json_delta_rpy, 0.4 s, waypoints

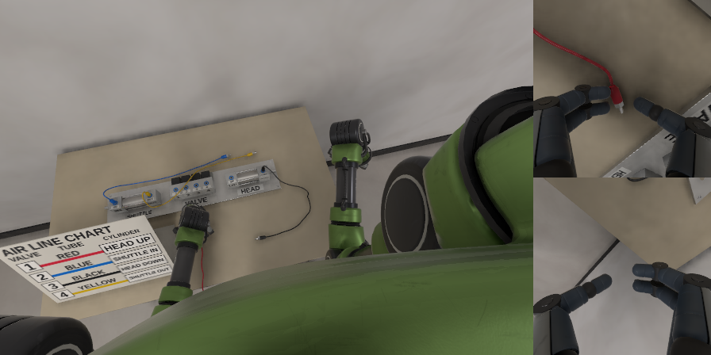R 386 -408 1044, 32 -9 -94, 71 68 17, 25, tips 0 -21 130, 12 21 130, -12 20 130. L 367 144 859, -10 -4 -99, 93 34 -11, 28, tips 0 23 129, 12 -22 131, -12 -22 130. Base. Head -19 67. Camera 87 -19 1822, 38 -13 -92, -32 -95 0

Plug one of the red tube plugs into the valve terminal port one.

{"right": {"position": {"x": 0.2, "y": -0.1, "z": -0.1}, "thumb": {"thumb_x": 0.0, "thumb_y": -0.2, "thumb_z": 0.1}, "index": {"index_x": 0.0, "index_y": 0.3, "index_z": 0.1}, "middle": {"middle_x": 0.0, "middle_y": 0.3, "middle_z": 0.1}}, "left": {"position": {"x": 0.3, "y": 0.2, "z": 15.5}, "rotation": {"roll": 0.5, "pitch": -0.1, "yaw": -0.5}, "grip": 0.35, "thumb": {"thumb_x": 0.0, "thumb_y": 5.9, "thumb_z": 1.1}, "index": {"index_x": 0.0, "index_y": -5.6, "index_z": 0.1}, "middle": {"middle_x": 0.0, "middle_y": -5.6, "middle_z": 0.1}}, "base": {"forward": 0.0, "left": -0.1, "turn_left": 0.0}}
